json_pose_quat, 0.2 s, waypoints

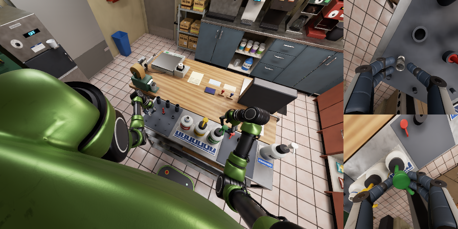R 517 -121 268, -3 -5 -100, -49 -87 6, 28, tips 0 -23 144, 12 21 146, -12 22 147. L 474 469 48, -3 5 -100, 47 -88 -6, 25, tips 0 22 146, 12 -21 147, -12 -21 147. Base. Camera 94 34 933, 44 24 -86, 48 -88 0
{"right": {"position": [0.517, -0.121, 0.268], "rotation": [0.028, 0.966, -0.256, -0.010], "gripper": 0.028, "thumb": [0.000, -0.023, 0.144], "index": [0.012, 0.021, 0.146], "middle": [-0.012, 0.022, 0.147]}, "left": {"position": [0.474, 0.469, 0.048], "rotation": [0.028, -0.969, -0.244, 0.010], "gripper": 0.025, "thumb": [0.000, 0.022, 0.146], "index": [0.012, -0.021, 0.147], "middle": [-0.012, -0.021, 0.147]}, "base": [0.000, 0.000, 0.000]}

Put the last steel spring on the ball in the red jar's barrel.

{"right": {"position": [0.525, -0.114, 0.260], "rotation": [0.030, 0.967, -0.254, -0.006], "gripper": 0.012, "thumb": [0.000, 0.002, 0.135], "index": [0.012, 0.002, 0.138], "middle": [-0.012, 0.000, 0.139]}, "left": {"position": [0.473, 0.469, 0.039], "rotation": [0.028, -0.969, -0.244, 0.009], "index": [0.012, -0.022, 0.147]}}
